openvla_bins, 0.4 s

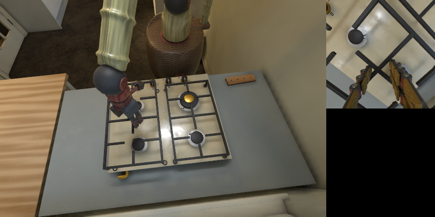R -129 45 632, 3 43 90, 78 56 -29, 42. Base. Camera 747, -4 -42 -91

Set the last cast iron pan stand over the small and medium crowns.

132 137 150 128 128 128 59 128 128 128
